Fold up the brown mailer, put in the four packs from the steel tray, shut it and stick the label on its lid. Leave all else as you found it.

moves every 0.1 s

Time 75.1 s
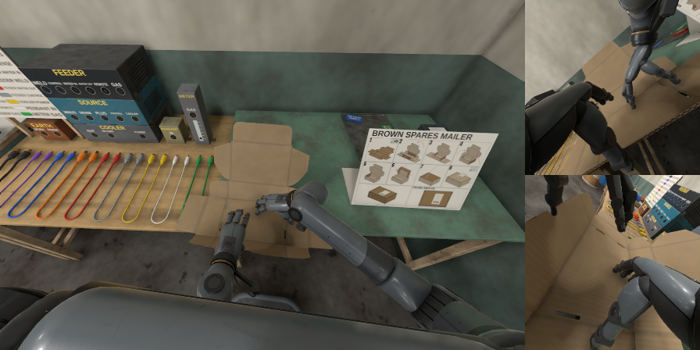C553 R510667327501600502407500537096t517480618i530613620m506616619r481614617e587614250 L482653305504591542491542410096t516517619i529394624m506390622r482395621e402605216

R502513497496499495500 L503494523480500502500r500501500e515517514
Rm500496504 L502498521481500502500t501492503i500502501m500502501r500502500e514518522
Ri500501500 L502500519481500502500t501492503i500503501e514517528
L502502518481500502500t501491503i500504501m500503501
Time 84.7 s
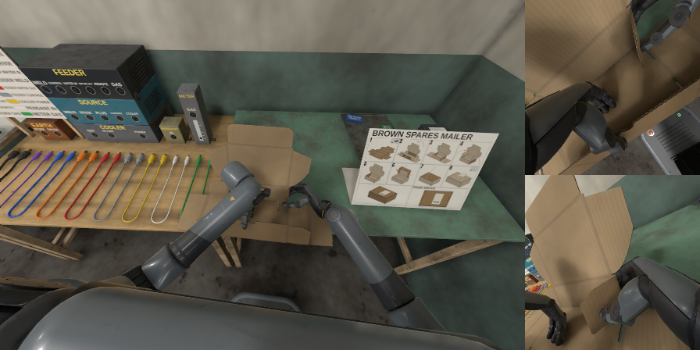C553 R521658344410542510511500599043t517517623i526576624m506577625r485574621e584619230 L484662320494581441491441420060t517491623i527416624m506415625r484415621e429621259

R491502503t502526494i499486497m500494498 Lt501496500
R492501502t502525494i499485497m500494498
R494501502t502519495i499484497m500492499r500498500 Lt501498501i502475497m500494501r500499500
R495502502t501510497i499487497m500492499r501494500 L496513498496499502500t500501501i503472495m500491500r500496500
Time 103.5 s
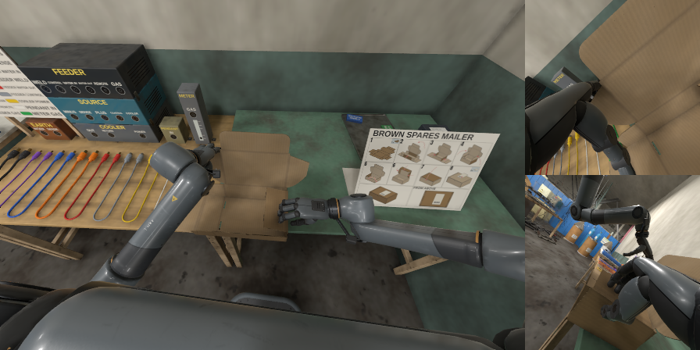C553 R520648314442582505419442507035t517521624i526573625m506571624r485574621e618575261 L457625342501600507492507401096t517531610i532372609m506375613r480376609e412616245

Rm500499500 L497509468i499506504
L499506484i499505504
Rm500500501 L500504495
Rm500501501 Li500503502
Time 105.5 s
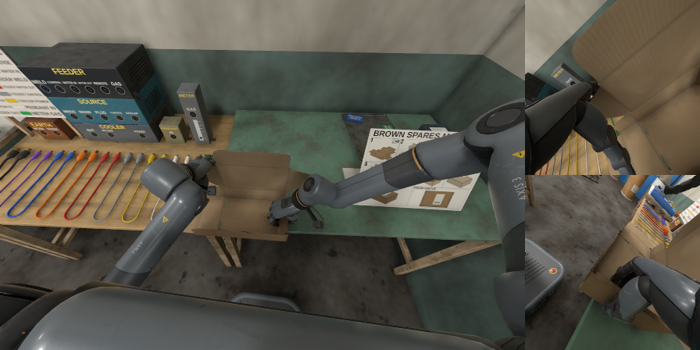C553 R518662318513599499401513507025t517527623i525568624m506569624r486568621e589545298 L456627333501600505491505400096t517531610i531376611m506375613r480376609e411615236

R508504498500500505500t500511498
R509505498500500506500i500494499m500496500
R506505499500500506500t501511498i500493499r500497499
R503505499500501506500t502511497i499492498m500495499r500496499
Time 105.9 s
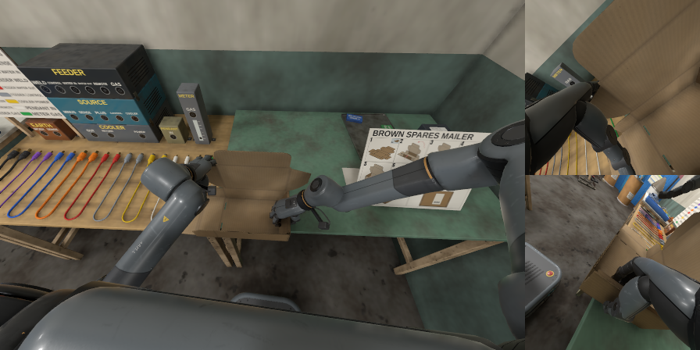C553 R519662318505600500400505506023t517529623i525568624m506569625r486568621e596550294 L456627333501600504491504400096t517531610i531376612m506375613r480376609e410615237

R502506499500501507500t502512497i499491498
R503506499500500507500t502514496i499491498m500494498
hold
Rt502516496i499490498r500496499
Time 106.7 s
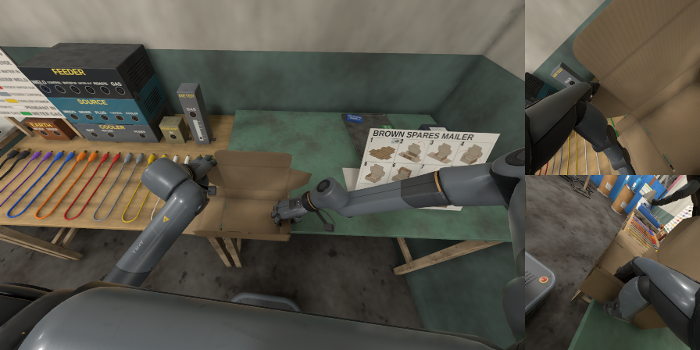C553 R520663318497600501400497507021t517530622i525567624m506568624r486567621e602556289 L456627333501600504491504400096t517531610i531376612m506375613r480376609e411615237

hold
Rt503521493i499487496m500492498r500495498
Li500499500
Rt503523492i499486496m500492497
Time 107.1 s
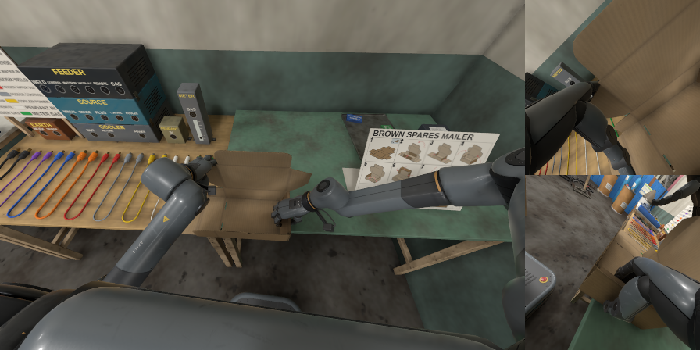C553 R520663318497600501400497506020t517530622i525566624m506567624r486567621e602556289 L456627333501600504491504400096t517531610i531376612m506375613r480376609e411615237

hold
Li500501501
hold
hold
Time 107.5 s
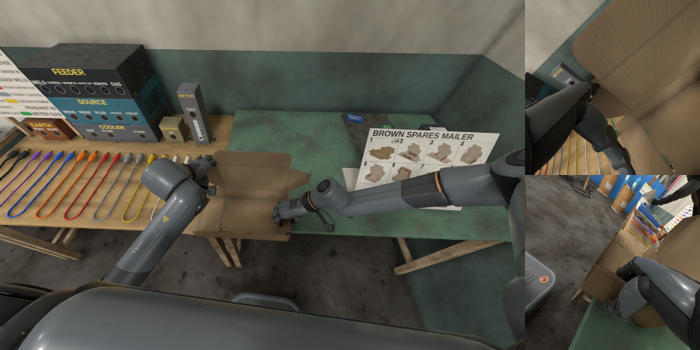C553 R520663318497600501400497507016t517532622i525564624m506565623r486565620e602556289 L456627333501600504491504400096t517531610i531375612m506375613r480376609e410615237

Li500501500
Li500501500
Li500501500
hold
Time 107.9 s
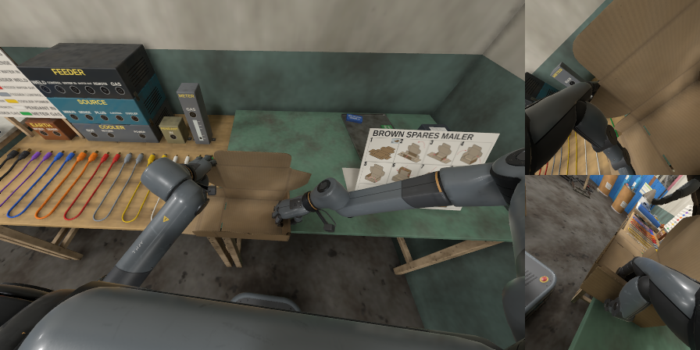C553 R520663318497600501400497507014t517533622i525563624m506565623r486565620e602556289 L456627333501600504491504400096t517531610i531376612m506375613r480376609e410615237

hold
hold
hold
R499503499t502510497i500495498m500498499r500499500
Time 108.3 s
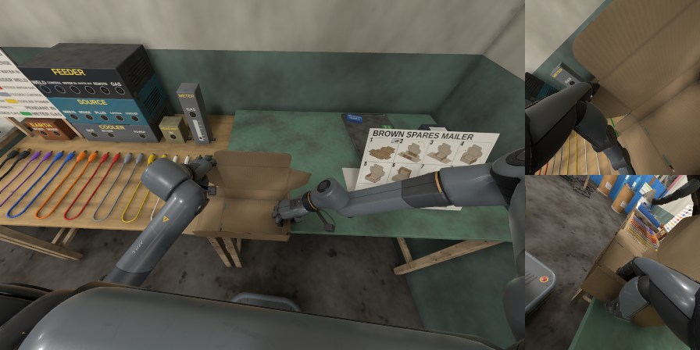C553 R520663318497600501400497507014t517533622i525563624m506564623r486565620e602556289 L456627333501600504491504400096t517531610i531377612m506375613r480376609e410615237

R499502500t500499500i500500501m500500501r500501500
R499501504i500501500m500501500
R499500508t500499500i500502500m500502500r500502500
R499500511t500499500m500502500r500502500
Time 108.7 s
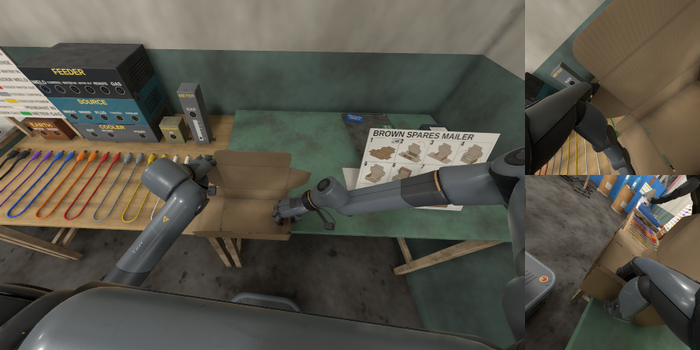C553 R520663320497600500400497507019t517530622i525565624m506566623r486566620e602556289 L456627333501600504491504400096t517531610i531377612m506375613r480376609e410615236

R500500510t500498501m500502501r500499501
R500500506t501509499i500495499m500498500r500495501 Li500499499
R500499502t502520495i499489498m500494499r500498500
Rt503528490i499486496m500492497r500495499
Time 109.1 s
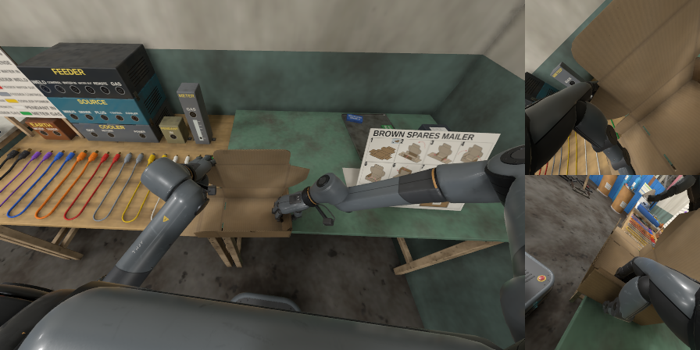C553 R520663322497600500400497507017t517530623i525563624m506565624r486566622e601556290 L456627333501600504491504400096t517531610i531376611m506375613r480376609e410615236

R499498500t503525491m500494498r500494498
R499497500t503525491i499487496m500493498 Li500501501
R499497500
Ri499487496m500493498
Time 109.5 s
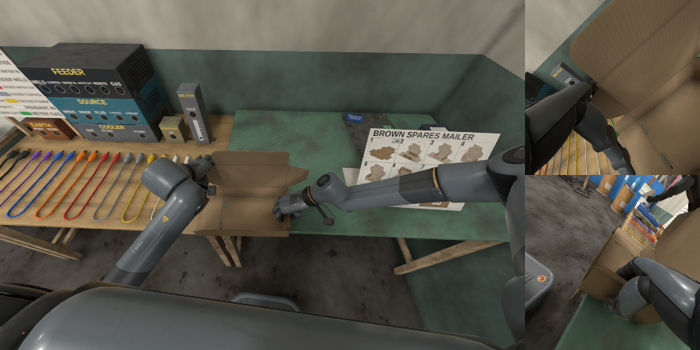C553 R520662322497600500400497507010t517534622i525560623m506562623r486563621e601556290 L456627333501600504491504400096t517531610i531376611m506375613r480376609e411615236

Rt503523490i499487495r500496499
hold
R499499500t502522491i499488495m500495498r500497499 L501501499
R499500500t502520492
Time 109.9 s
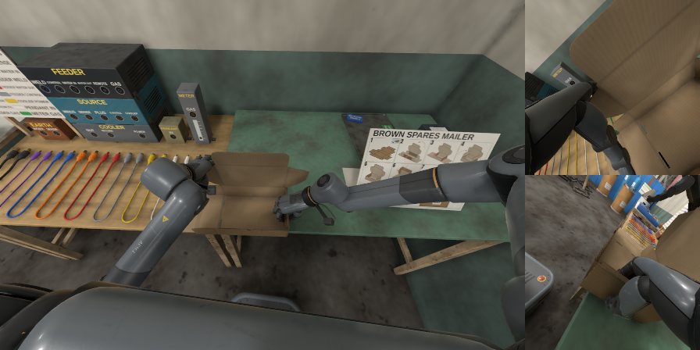C553 R520662322497600500400497507004t517538621i525558623m506559623r486561620e601556290 L456627333501600504492504400096t517531610i531376611m506375613r480376609e411615236

Rt502521492i499488496m500495499 Li500501501
R499500500
hold
hold
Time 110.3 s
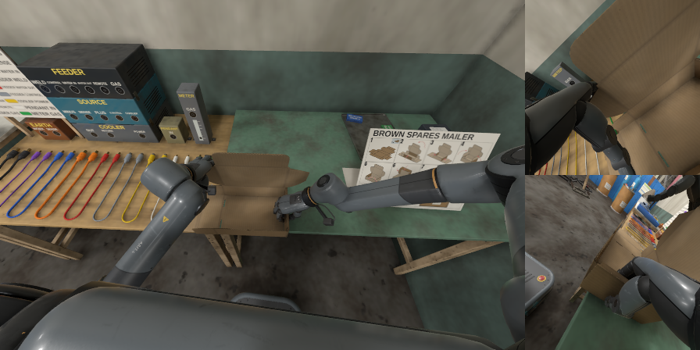C553 R520663322497600500400497507004t517538622i524558623m506559623r486560620e601556290 L456627333501600504492504400096t517531610i531376612m506375613r480376609e410615236

hold
R498499500499500495500
R497500500499500489500
R496500501499500486500
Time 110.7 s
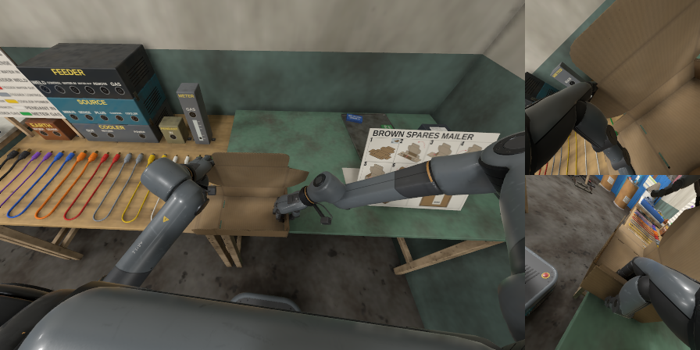C553 R520663322504600499400504507004t517537622i524557623m506559623r486560620e595551294 L456627333501600504492504400096t517531610i531377612m506375613r480376609e410615236

R496501501499500486500
R497502501499500486500
R498502501499500486500t503523490m500497499r500500501 Li500500499
R499501501500500491500
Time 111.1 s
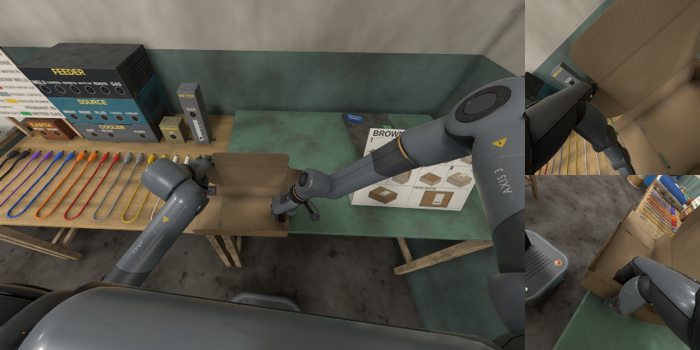C553 R520663322524597498403524507004t517536623i524556623m506558623r486559620e578540303 L456627333501600504492504400096t517531610i531377612m506375613r480376609e411615236

R500501501
R501501501500500499500t503524489i499490496r500498500 Li500499500
hold
Rt502519493i499492497m500498499
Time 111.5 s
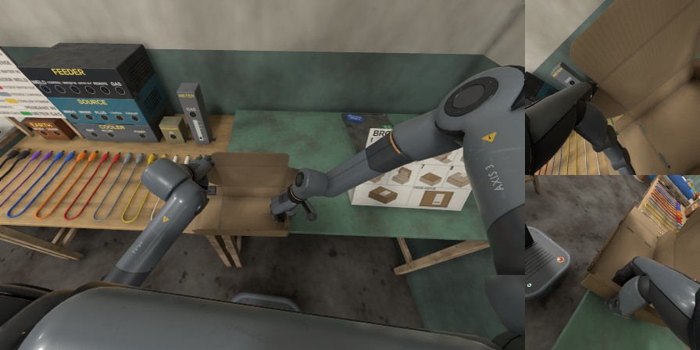C553 R520663323526596498404527507005t517536623i524556623m506558623r486559621e575538303 L456627333501600504492504400096t517531610i531375611m506375613r480376609e410615236

Rt501506498i500497499m500499500r500500499
Rt500499500i500501500m500501500r500501500 Li500501501
Rt500499500i500502500m500502500r500502500
Rt500499499i500503500m500503500r500503500
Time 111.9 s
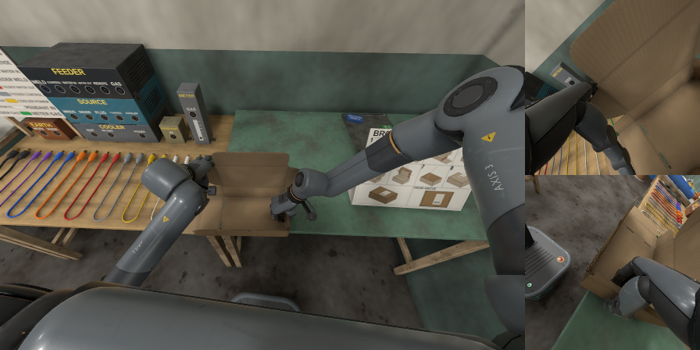C553 R520663323527596498404527507009t517533623i524557623m506559623r486560620e575538303 L456627333501600504491504400096t517531610i531376612m506375613r480376609e411615236

Rt500499499i500503500m500503500r500504500
Rt500495500i501506501m500506501r499506500
Rt500487500i501513501m500512501r499510501
Rt500486500i501511501m500510501r499509501
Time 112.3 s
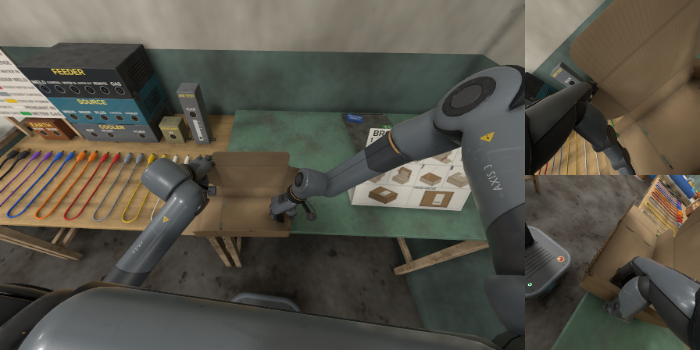C553 R520663323527596498404527507022t517527623i525565624m506566623r486567621e575538303 L456627333501600504491504400096t517531610i531376612m506375613r480376609e411615236

Rt500493500i501508501m500506501
Rm500502501 Li500501500
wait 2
Rt500501501
L497500502t500499502i500499499m500503502r500502502
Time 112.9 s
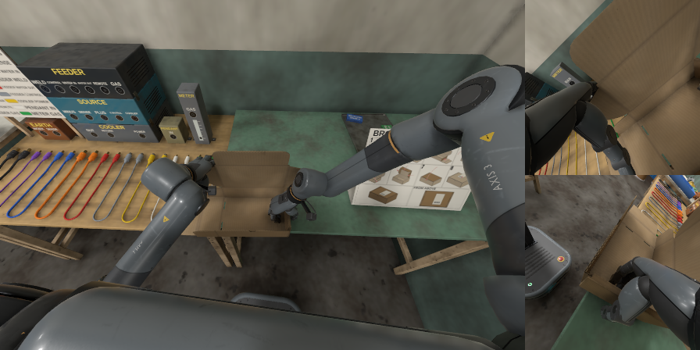C553 R520663323527596498404527507036t517520623i526572625m506573625r485573621e575538303 L456627333501600504491504400096t517531610i531377612m506375613r480376609e410615236

L485502511501497497500t500493506m500509507r501507506e496498499
R500497500500500501500t500497500i500503500m500503500r500503500 L470503521502493492500t500487508m500512509r501511508e496497495
R501481504500501507500t500492500i501509500m500509500r499509500 L455504524503494487500i500499499m500512508r501512508e495496487
R502464508501501513500t500486500i501514500m500514500r499512500 L448507523505498483500m500513506r501512507
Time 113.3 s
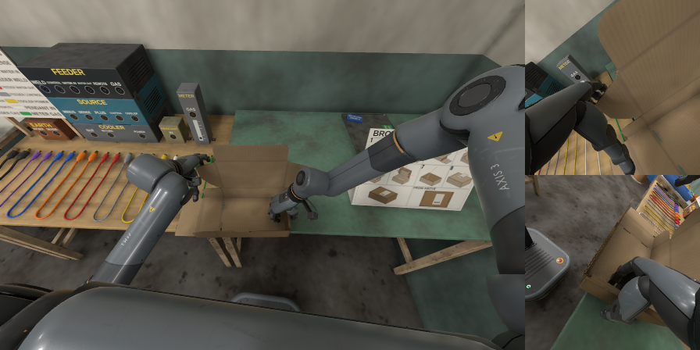C553 R520660323523597498403523507042t517518624i526576625m506576625r485576621e579537301 L444629340511599506498507400096t517521618i531376611m506386621r481386617e409614234

R503454510502502517500t500483500i502516500m500516500r499516500 L457516524508499480500i500498499m500513503r501512504
R499452511502503518500t500482500i501515500m500517500r499516500 L470525526510499477500t500498500m500512501r501512502
R482464513501504513500t500485500i501514501m500517500r499515499 L484534527512499476500t500496502m500511500r501511500
R463481514500506506500t500483496i502517497m500518498r499515498 L494539527512499477500t500495503m500506501r500505500
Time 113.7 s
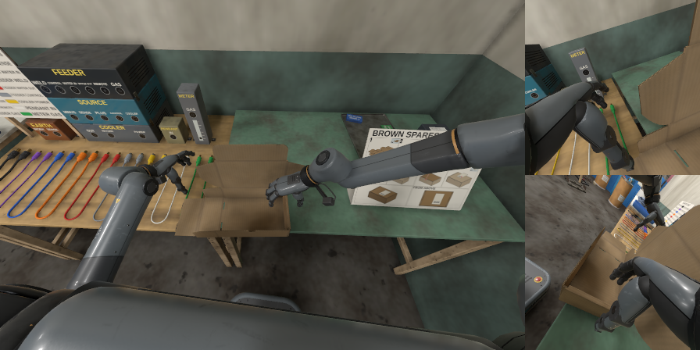C553 R516641328500600500401500512084t517496624i528596625m506598625r483596621e595536293 L431638352543588519503520402096t517517620i531374610m506402624r483401621e408614231

R450497513500507501500t500483494i502516495m500516496r498516496 L497535523510499481500t500491504m500505501r500505500
R451509511500506499500i501511495r499513497 L497526517507499486500t500488502m500503500r500504500
R469527507500504498500t500494497 L499513508504499492500t500490502
R490544503r500503499 L502503502t500494501
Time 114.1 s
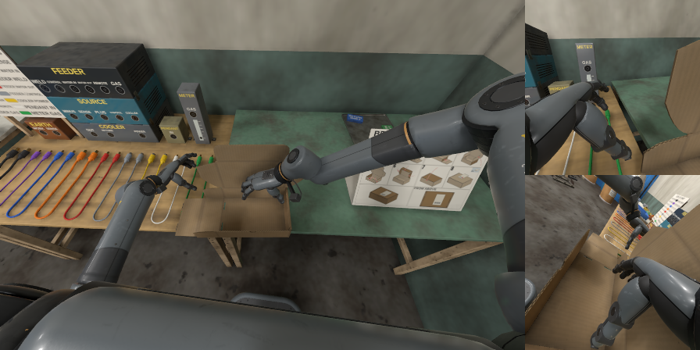C553 R498646332501600499402501520096t517480618i530612620m506613621r481613618e582539301 L431649359560574529510529405096t517504624i531374610m506407625r483406621e411615234

R501552501500500499500 Lt500499500i500501500r499493500
R502551501500500499500 Lt500493501i500504502m500502500r499490500
R500542501 Lt500500499i500502502m500499500r500502500
R499530500501500499500 Lt500498499i499506505m500499500r500505500
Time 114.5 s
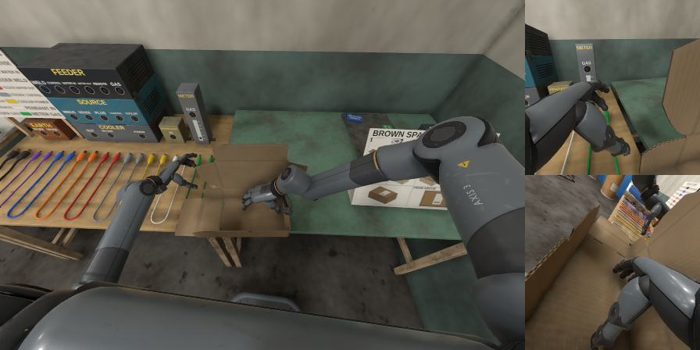C553 R497666333502600499402502520096t517480618i530612620m506615620r481613617e577558302 L431649359560574529510529405091t517499624i531376611m506408624r483400621e410615234

R501518499 L500500499i499510508
Li499511508r500502500
Rt500501500m500504500 L499503503i499512507
Rt501505502i500497501m500502500 Li499512506
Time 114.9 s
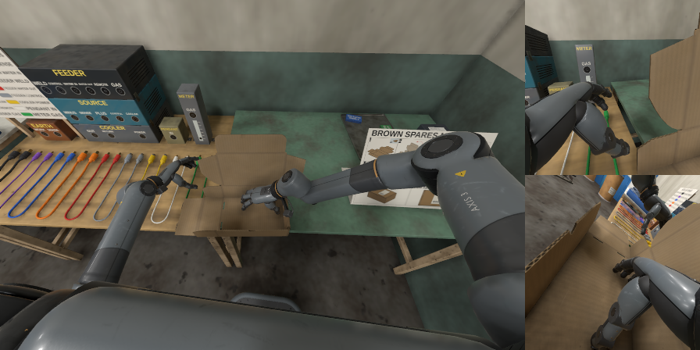C553 R496667334499600501402498520096t516480618i530613619m506615618r481614617e579562302 L431649360560574529510530405086t517499623i530388620m506407624r483406621e410615235

Rt500509503i500495502m500501500 Li499511504
Rt500513504i500494502m500500501 Li499510503
Rt500518505i500491503m500498502 L500503504500498500500t499499500i499507501m500502500r500502500
Rt501519505i499490503 L501513511499492498500i499507500
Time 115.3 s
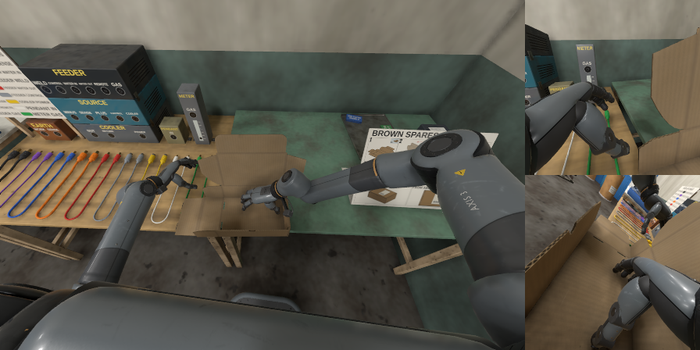C553 R497667334500600501402499520096t516481618i530613619m506615617r481614617e579561302 L431649360560574530511530405079t517499623i528401625m506407624r483407621e411615235

Rt501520506i499489504 L505521516499488495500i499506500m500501500
Rt501520506m500497503 L517519514497492489500t500499500i500503500
Rt501519505 L527513508496498484500i500503500
Rt501518504m500498502 L525508505497501485500
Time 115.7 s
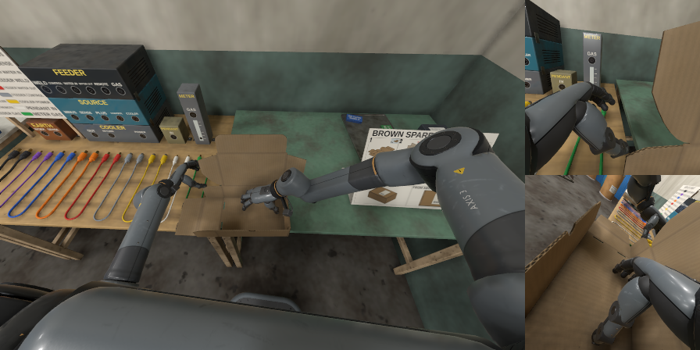C553 R497667334500600501402500520096t516484620i530611620m506614618r481614617e578560303 L438656365567565534525523406074t517498623i528407624m506408624r483408621e419619238

Rt501515504i500492503 L518506500497502488500t500498500i500504500m500503500r500503500
Rt501513503m500499501 L510505488496505491500t500494500m500501500
Rt501511503i500494502 L506505477494507492500t501489501i500505501m500503500r500505500e493497487
Rt501510503m500500502 L507506473493510491500t501481500i499510501m500506500e493497488
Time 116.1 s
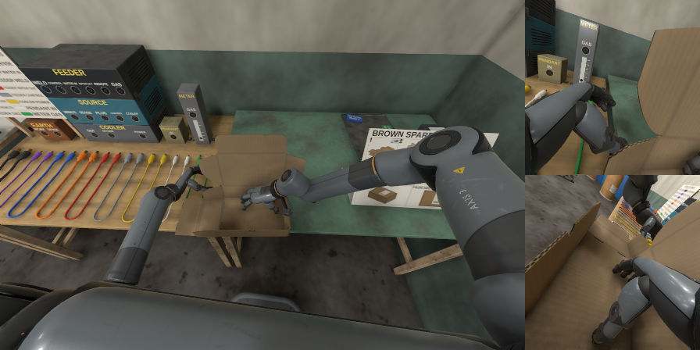C553 R497667334500600500402500520096t516485620i530611620m506614618r481614617e578560303 L444657359579556526522514404065t517492623i527411625m506410624r484411621e418619236

Rt501508503i500495502 L513506475493512490500t501483499i499510500m500507500r500505500
Rt501508502m500500501 L519506481493513490500t501481497i499513499m500509500
Rt501507502 L523506486493512490500t499508500i500499499m500502500
Rt501506501i500496501m500501501 L522504492495508493500t499512501i500499500r500504500
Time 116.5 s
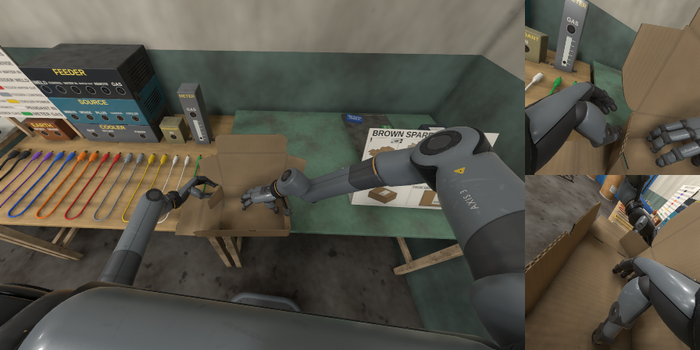C553 R497667334500600501402500520096t516484620i530611620m506614618r481614617e578560303 L453658348589545506506502400033t517471622i526423624m506419624r484416621e416618236

Rt501505501i500497501 L519503496497504497500t499515502i500500501m500505500r501507500
L516502499t500509501i500503500
Rt501507502i500496501 L514501501t501499501m500502500r500502500
Rt501508503i500495502m500500502 L511501502t501495500i500505500m500504500r500505500
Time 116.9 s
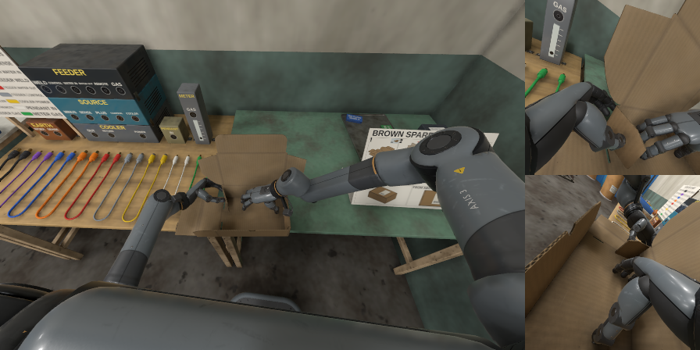C553 R497667335500600501402500520096t516484619i530612620m506614617r481614617e578560303 L460658347590543502502500400046t516486624i526423625m506422624r485422621e418619236

Rt501509503i500494502 L509502503t501495500i500505500m500505500
Rt501510503 L508502504t501499500i500505500r500505500
L507502505t500501500i499506500m500505500r500505500
L505502505m500505500r500505500
